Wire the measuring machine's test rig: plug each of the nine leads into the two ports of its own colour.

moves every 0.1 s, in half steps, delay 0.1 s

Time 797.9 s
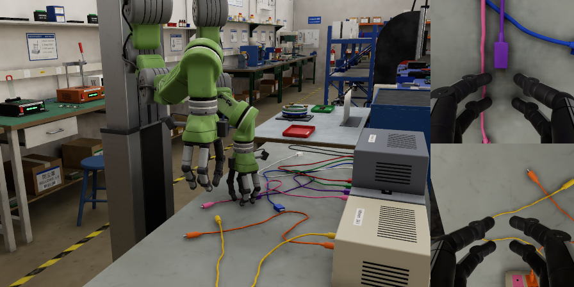C514 R494572455500600500541500591018t518483647i518517647m482517647r482483647e463528524 L521616539500600500548500412026t518521647i518479646m482479647r482521647e502539612

L532502521
L533500520
L533500520
L532502521
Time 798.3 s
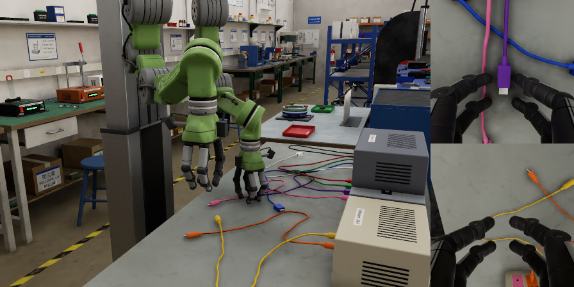C514 R494572455500600500542500591018t518483647i518517647m482517647r482483647e463528523 L527616542500600500548500412026t518521647i518479646m482479647r482521647e502540614

L532500521
L532502521i500498501
L528504518
L525506515
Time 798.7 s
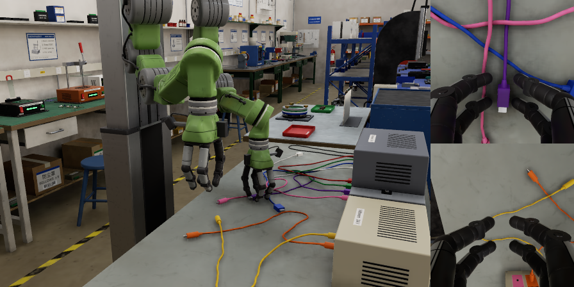C514 R494572455500600500542500591018t518483647i518517647m482517647r482483647e463528524 L534616546500600500548500412026t518521647i518479646m482479647r482521647e503540616

L514508511
hold
hold
hold
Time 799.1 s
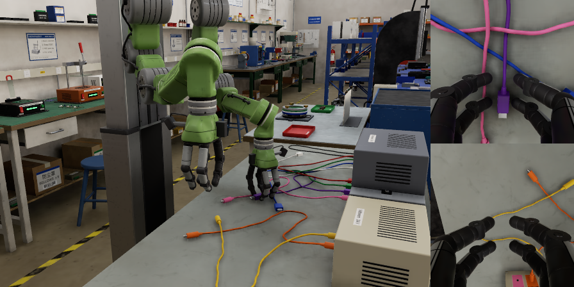C514 R494572455500600500542500591018t518483647i518517647m482517647r482483647e463528524 L537616547500600500548500412026t518521647i518479646m482479647r482521647e504540616

L509504509r500501500
L515504513500502500500
L517504512i500497501
L513506509
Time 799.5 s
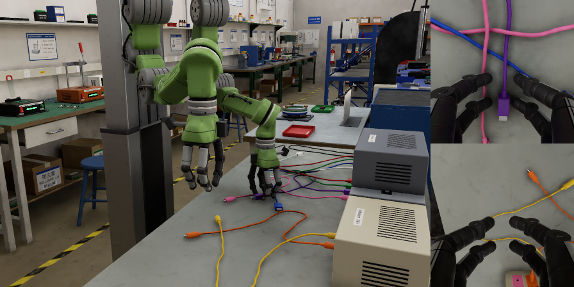C514 R494572455500600500541500591018t518483647i518517647m482517647r482483647e463528524 L539616548500600500547500412026t518521647i518479646m482479647r482521647e504540616

L508508507
hold
hold
hold
Lt500495500i500504501m500505500r500495500
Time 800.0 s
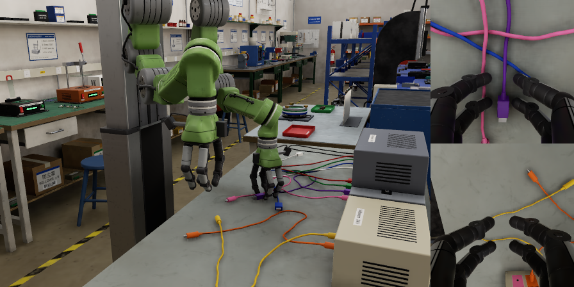C514 R494572455500600500542500591018t518483647i518517647m482517647r482483647e463528524 L540616549500600500547500412026t518521647i518479646m482479647r482521647e504540616

Li500504500
Lt500494500i500505500
Lt500495500i500505500m500505500r500495500
Lt500495500i500505500m500505500r500495500
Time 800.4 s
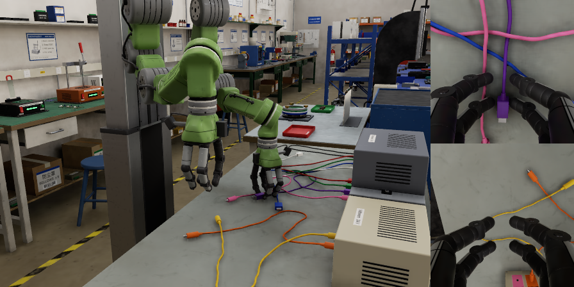C514 R494572455500600500541500591018t518483647i518517647m482517647r482483647e463528524 L540616549500600500547500412019t518516647i518481647m482483647r482517646e504540616

Lt500495500i500505500m500505500r500495500
Lt500495500i500505500m500501500r500499500
L499508503t500495500i500505500m500500499r500500499
Lt500494500i500506500r500500499
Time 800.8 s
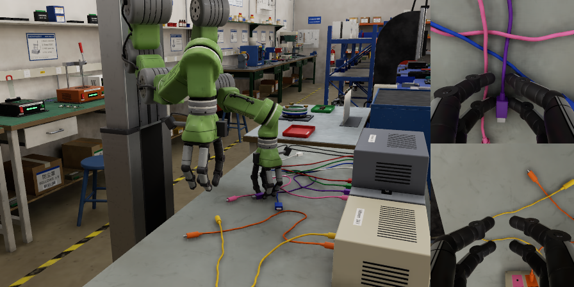C514 R494572455500600500541500591018t518483647i518517647m482517647r482483647e463528524 L540616549500600500547500412011t518510647i518483647m482485647r482515647e504540616

Lt500494500i500501500
Lt500494500
Lt500494499m500499500r500501500
Lt500489494i500518493m500516494r500484494
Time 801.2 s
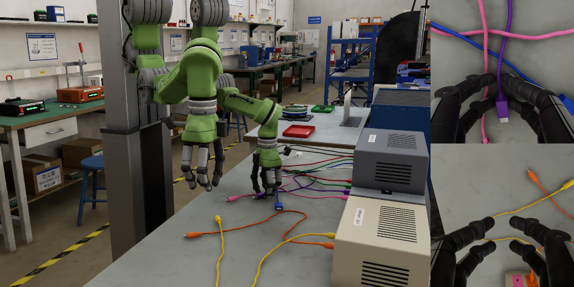C514 R494572455500600500542500591018t518483647i518517647m482517647r482483647e463528524 L540616549500600500547500412004t518504647i518483647m482484646r482516646e504540616

Lt500479486i500535482m500532483r500468483
Lt500472479i500545470m500543471r500458472
Li500544471m500541472
hold
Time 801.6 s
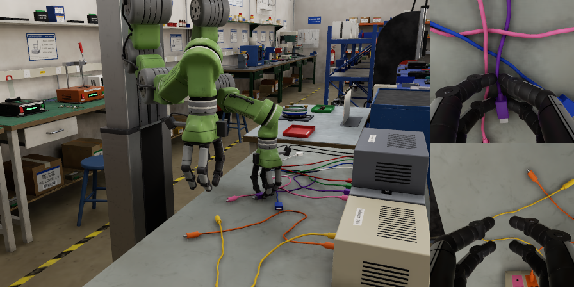C514 R494572455500600500542500591018t518483647i518517647m482517647r482483647e463528524 L540616549500600500547500412000t518501646i518486645m482487645r482512645e504540616

Li500543472
L499496503
L499478503
L498456501
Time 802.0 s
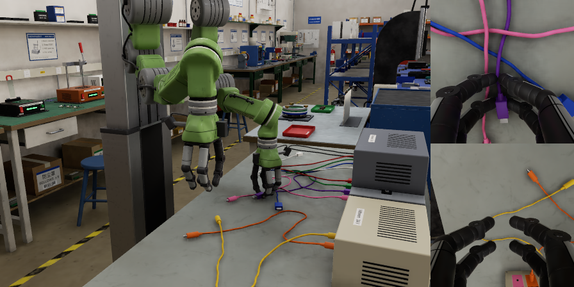C514 R494572455500600500542500591018t518483647i518517647m482517647r482483647e463528524 L540616550500600500547500412000t518502646i518486645m482487645r482512645e504540616

L498440501
L498442501
L498452501
L499470503
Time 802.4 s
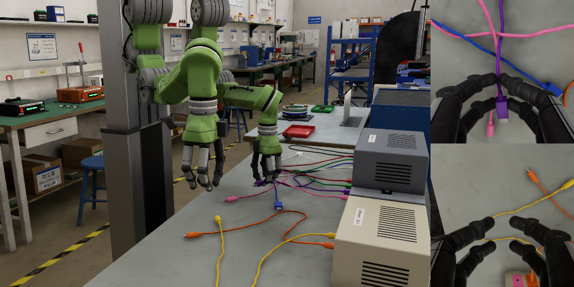C514 R494572455500600500541500591018t518483647i518517647m482517647r482483647e463528524 L540605549500600500547500412000t518502646i518486645m482487645r482512645e503537617

hold
L500496500
hold
hold
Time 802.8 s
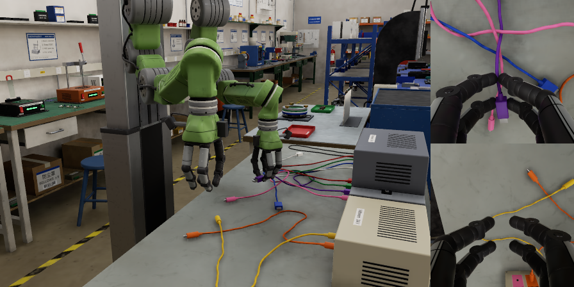C514 R494572455500600500542500591018t518483647i518517647m482517647r482483647e463528524 L540602549500600500547500412000t518502646i518486645m482487645r482512645e504536617

hold
hold
Lt500488491i500525488r500461473
Lt500515500i500487502
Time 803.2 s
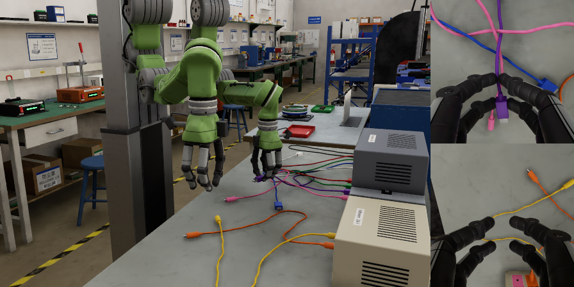C514 R494572455500600500541500591018t518483647i518517647m482517647r482483647e463528524 L540602549500600500547500412000t518502646i518486645m482487645r482512645e504536617

Lt500518502i500485503
Lt500521503
Lt500524503i500484502
Lt500523500i500486500
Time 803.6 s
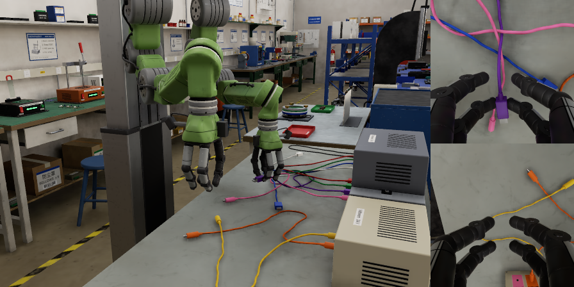C514 R494572455500600500541500591018t518483647i518517647m482517647r482483647e463528524 L540602549500600500547500412032t518522648i518473648m482487645r482512645e504536617

Lt500522499i500487499
Lt500516498i500487499
hold
hold
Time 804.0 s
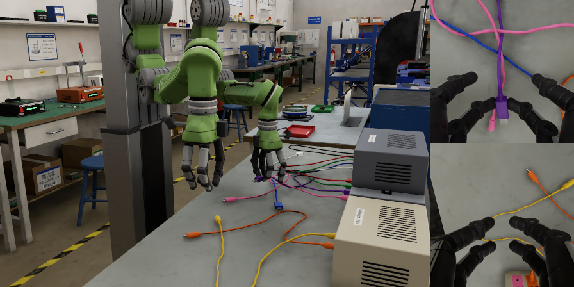C514 R494572455500600500542500591018t518483647i518517647m482517647r482483647e463528524 L540602549500600500547500412072t518547647i518458648m482487645r482512645e504536617

hold
hold
L488490497
L473482490
L464478484
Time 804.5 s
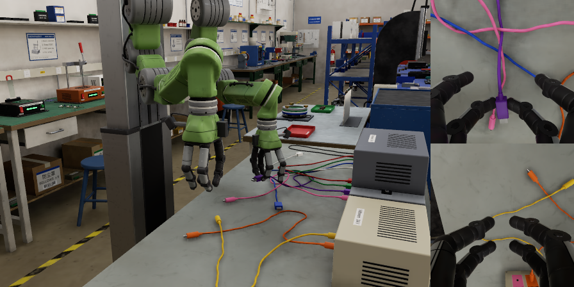C514 R494572455500600500541500591018t518483647i518517647m482517647r482483647e463528524 L539601548500600500547500412078t518549646i518455647m482487645r482512645e503536617

L461476483
L465478486
L473482489
L483490492
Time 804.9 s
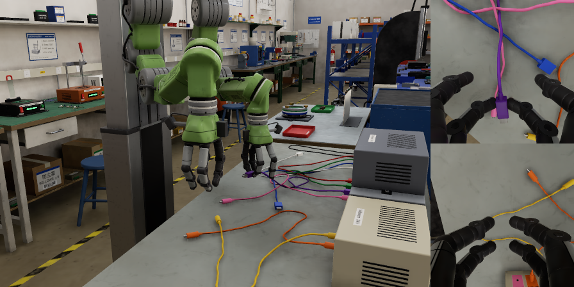C514 R494572455500600500542500591018t518483647i518517647m482517647r482483647e463528524 L532596545500600500547500412078t518549646i518455647m482487645r482512645e502534617

hold
hold
hold
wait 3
Lt500479500i500517499
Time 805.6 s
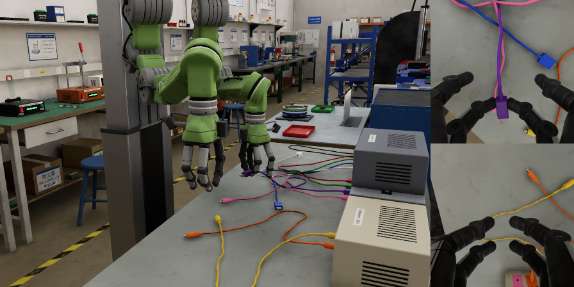C514 R494572455500600500541500591018t518483647i518517647m482517647r482483647e463528524 L530596544500600500547500412078t518549646i518455647m482487645r482512645e502533616

Lt500478501i500515500
Lt500479501i500514500
Lt500481499i500512500
Lt500486499i500512500
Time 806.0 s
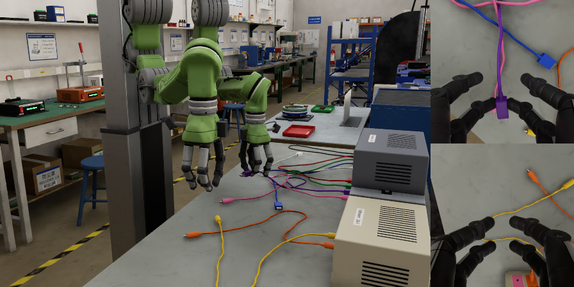C514 R494572455500600500542500591018t518483647i518517647m482517647r482483647e463528524 L530596544500600500547500412044t518529647i518469647m482487645r482512645e502533616

Li500512500
Li500510499
hold
hold
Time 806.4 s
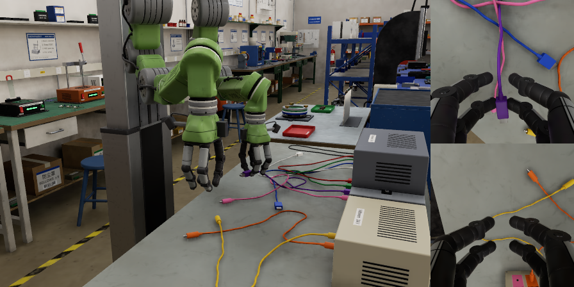C514 R494572455500600500541500591018t518483647i518517647m482517647r482483647e463528524 L530596544500600500547500412017t518515646i518481647m482487645r482512645e502533616

L499474503
L499446503
L499420503
L499410503
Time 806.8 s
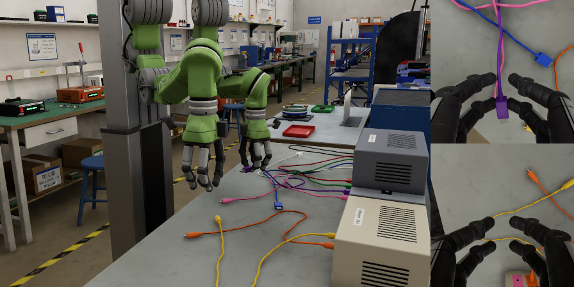C514 R494572455500600500541500591018t518483647i518517647m482517647r482483647e463528524 L530591544500600500547500412014t518515646i518485646m482487645r482512645e502532616

L499420503e503474492
L499442503500494500500e505486491
L499468503501460502500e503498492
L498486501501422502500e502494495
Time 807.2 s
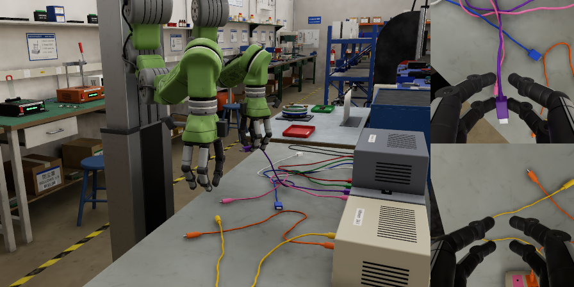C514 R494572455500600500542500591018t518483647i518517647m482517647r482483647e463528524 L530575544500600499548499412014t518515646i518485646m482487645r482512645e502527615

L499498503501402502500e501498497
L499500503500398500500e501498497
L499500503500396500500e501500497
L499498503500396500500e501500497
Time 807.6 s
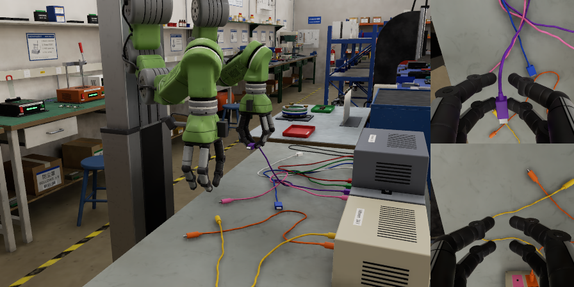C514 R494572455500600500541500591018t518483647i518517647m482517647r482483647e463528524 L530574544500600500586500449014t518515646i518485646m482487645r482512645e503526615

L499498503500398500500e501498497
L504500503500402500500e503502496
L522498501500428500500
L547500498498456501500
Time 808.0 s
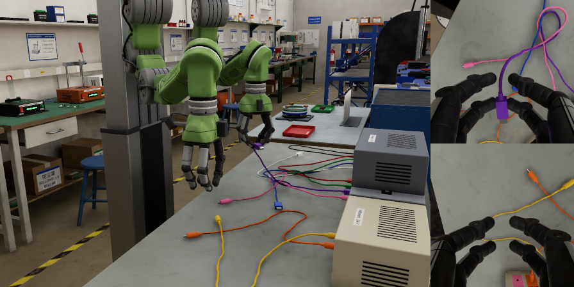C514 R494572455500600500542500591018t518483647i518517647m482517647r482483647e463528523 L531574544500600500596500528014t518515646i518485646m482487645r482512645e503526615

L573498495498466501500
L588500494498464501500
L594498494499462498500
L594498494499460498500
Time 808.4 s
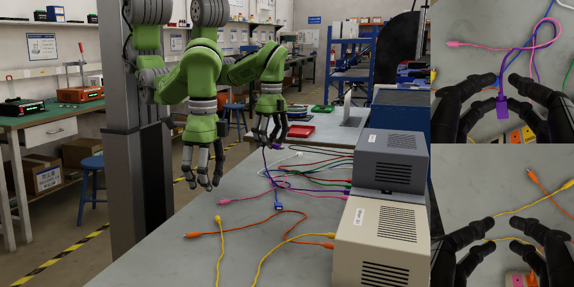C514 R494572455500600500542500591018t518483647i518517647m482517647r482483647e463528524 L544574543499600499583501555014t518515646i518485646m482487645r482512645e508525610

L593498496497460499500
L595498495496460497500
L594498494498462496500
L593502492498464496500
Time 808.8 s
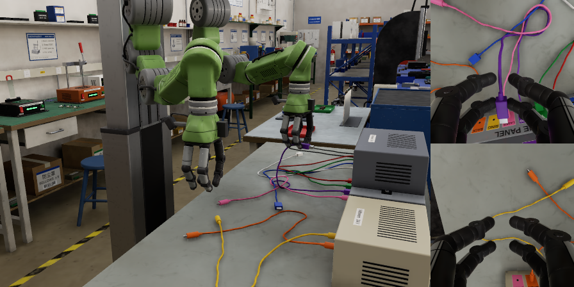C514 R494572455500600500541500591018t518483647i518517647m482517647r482483647e463528524 L561574541499600499567501574014t518515646i518485646m482487645r482512645e517523603

L583516488496474497500
L571528482499486498500
L557528480
L543518482
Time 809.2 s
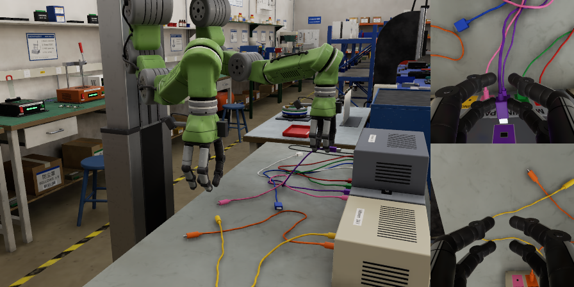C514 R494572455500600500541500591018t518483647i518517647m482517647r482483647e463528524 L581577538500600499548501588014t518515646i518485646m482487645r482512645e529520596

L523510492
hold
hold
L497498504496500497500
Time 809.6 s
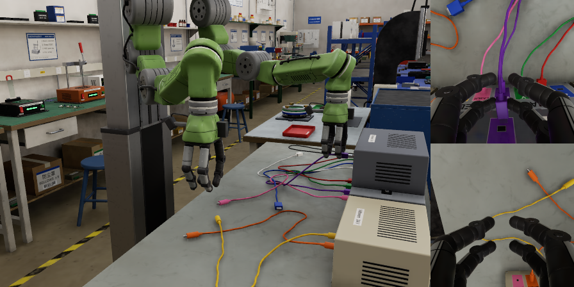C514 R494572455500600500541500591018t518483647i518517647m482517647r482483647e463528524 L588580536500600499548501588014t518515646i518485646m482487645r482512645e533520592

L498498501
hold
L500498500500500500500
L499500503
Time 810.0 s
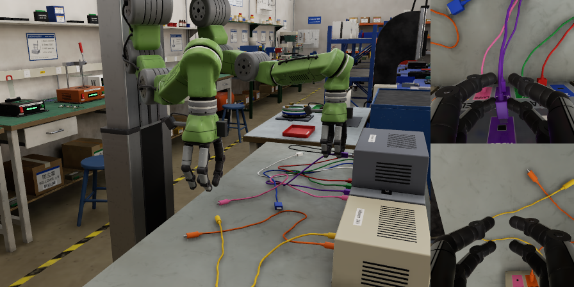C514 R494572455500600500542500591018t518483647i518517647m482517647r482483647e463528524 L587580536502600497548502588014t518515646i518485646m482487645r482512645e532520593

hold
hold
hold
L502498499e506484493
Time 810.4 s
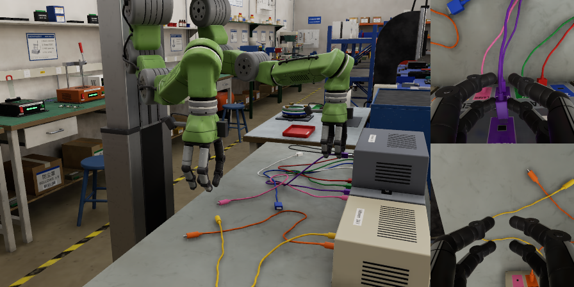C514 R494572455500600500541500591018t518483647i518517647m482517647r482483647e463528524 L587580536502600498548501588014t518515646i518485646m482487645r482512645e532520593

Re500494500 L506498495e510484489
L508498494e510488489
L506500495e509498491
L507496497
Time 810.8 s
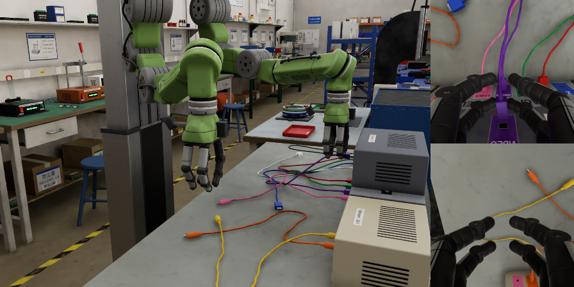C514 R494572455500600500542500591018t518483647i518517647m482517647r482483647e463527524 L589580534501600498548501588014t518515646i518485646m482487645r482512645e534518591

L510496498
L513498499
L512498497
L508498498
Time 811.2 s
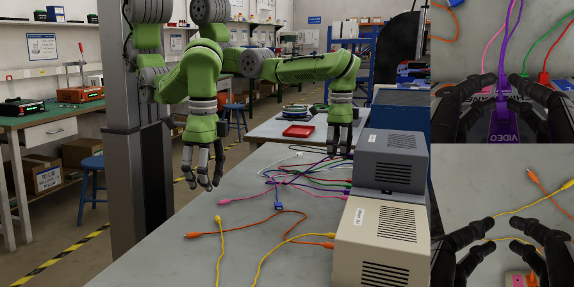C514 R494572455500600500542500591018t518483647i518517647m482517647r482483647e463527524 L591580533501600498548501588014t518515646i518485646m482487645r482512645e535517590

hold
hold
hold
L507498501
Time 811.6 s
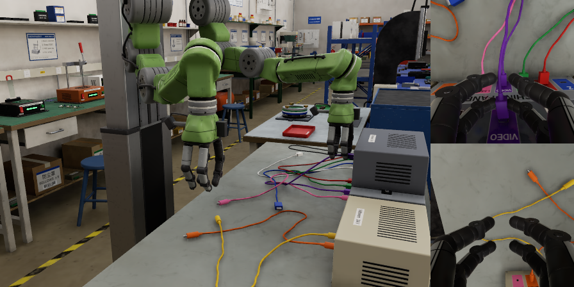C514 R494572455500600500542500591018t518483647i518517647m482517647r482483647e463527524 L591580533501600498548501588014t518515646i518485646m482487645r482512645e536517589

L511498499
L516496497
L522494494
L522494494
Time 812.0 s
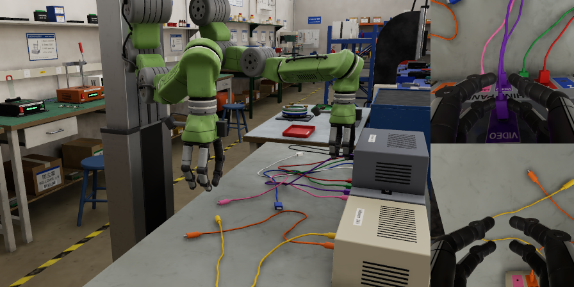C514 R494572455500600500542500591018t518483647i518517647m482517647r482483647e463527524 L593580533501600498548501588014t518515646i518485646m482487645r482512645e537516589

hold
hold
L510496498
L503496501
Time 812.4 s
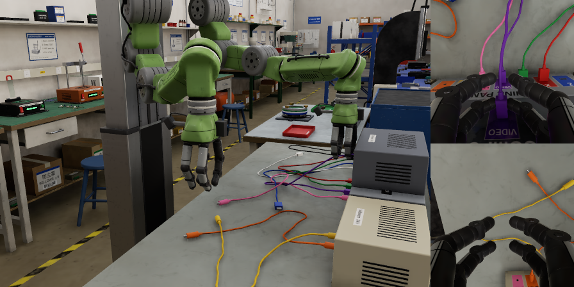C514 R494572455500600500541500591018t518483647i518517647m482517647r482483647e463527524 L594580532501600498549501587014t518515646i518485646m482487645r482512645e539515588

L494496505
L494496505
hold
hold
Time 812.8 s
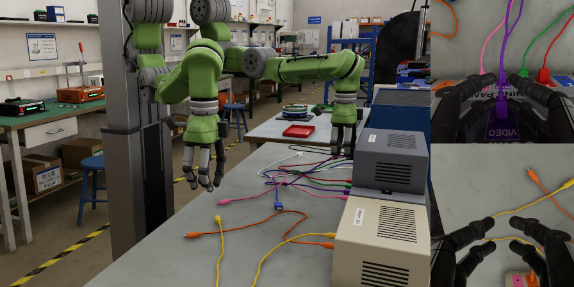C514 R495572455499600500541500591018t518483647i518517647m482517647r482483647e463527524 L593580532501600498548501588014t518515646i518485646m482487645r482512645e537516589

hold
hold
L497498504m500531483r500471483
Lm500510496r500491496
L497498504t500501500i500499500m500499500r500501500
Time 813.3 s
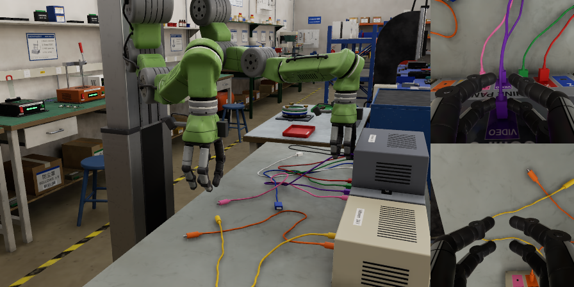C514 R494572455500600500542500591018t518483647i518517647m482517647r482483647e463527524 L593580532501600497548501588014t518515646i518485646m482487645r482512645e537516589

Lt500502500i500498500m500499500r500501500
Lt500503500i500497500m500498500r500501500
L497496504t500503500i500497500m500498500r500501500
L495478504t500506500i500494500m500494500r500506500
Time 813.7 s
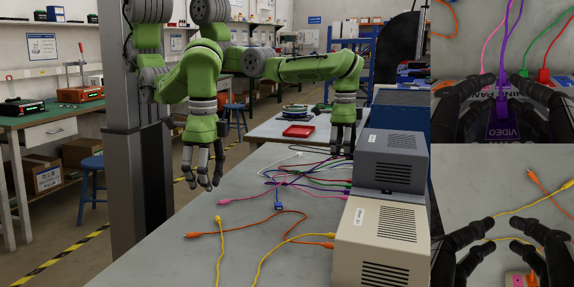C514 R494572455500600500542500591018t518483647i518517647m482517647r482483647e463527524 L593580533502600497548501588017t518516646i518483646m482484646r482515646e537516589

L489460505500502500500t500507500i500493500m500492500r500509500
L474460506500512500500
L458474504501526502500r500505501
L450488501501534502500
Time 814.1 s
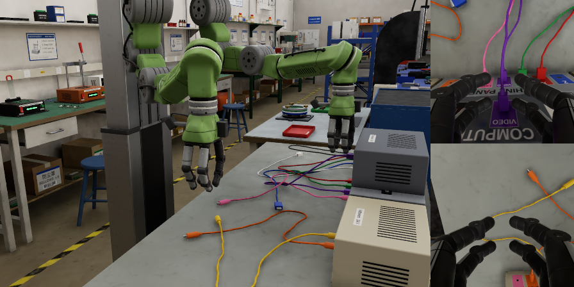C514 R494572455500600500541500591018t518483647i518517647m482517647r482483647e463527524 L591574533502600497551501586031t518523646i518477647m482478646r482522646e535515590

L447496500503536501500
L447500500503538501500
L447500500501538502500
L447502500500538500500
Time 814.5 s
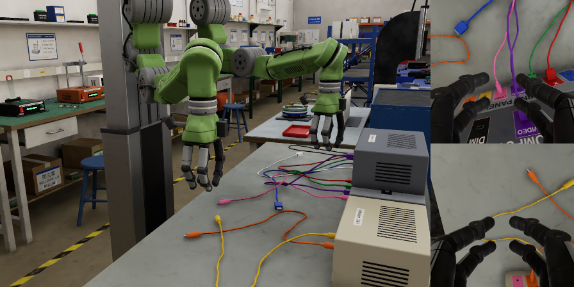C514 R494572455500600500542500591018t518483647i518517647m482517647r482483647e463527524 L580573533501600498571501571033t518524646i518475647m482476646r482524647e529517592

L447502500500536500500
L447500500501536502500
L447500500501538502500
L447500500503538501500
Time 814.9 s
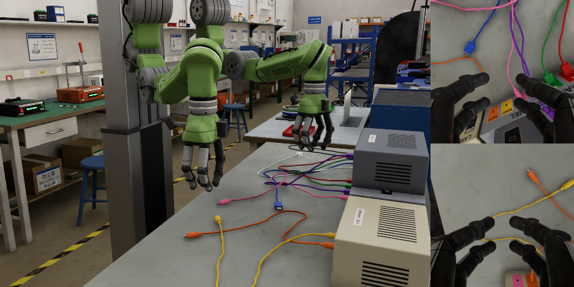C514 R494572455500600500541500591018t518483647i518517647m482517647r482483647e463527524 L569573532500600498587501550033t518524646i518475647m482476646r482524647e523520595

L447502500502538499500
L446500499500538500500
L447502500501538502500
L449502500501536502500
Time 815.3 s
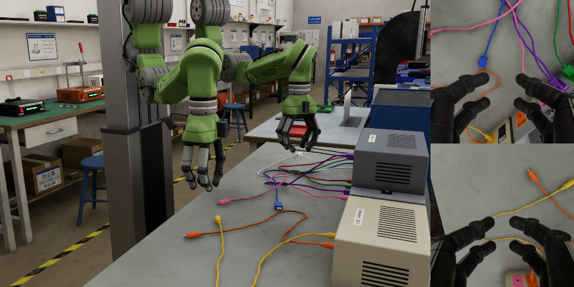C514 R494572455500600500541500591018t518483647i518517647m482517647r482483647e463527524 L558573531500600499597500524033t518524646i518475647m482476646r482524647e517522597

L449508500500536500500
L458536500500530500500
L470566501502520499500
L484588503500512500500
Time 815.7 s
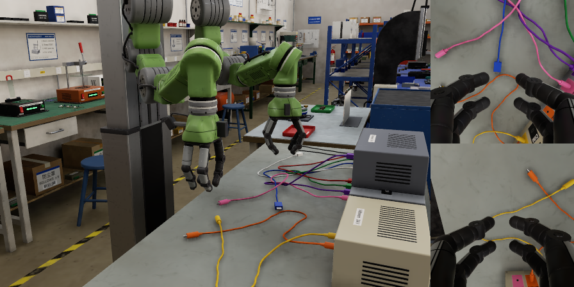C514 R494572455500600500541500591018t518483647i518517647m482517647r482483647e463527524 L549576531500600499600500499033t518524646i518475647m482476646r482524647e513525599

L495590503500504500500
L499578503
L499558503
L499532503
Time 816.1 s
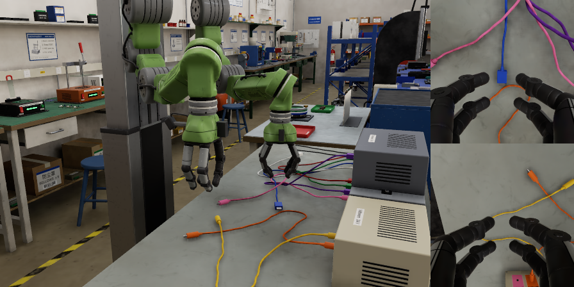C514 R494572455500600500542500591018t518483647i518517647m482517647r482483647e463527524 L547594531500600501600500494033t518524646i518475647m482476646r482524647e512532599

L499510503
hold
hold
L502526508
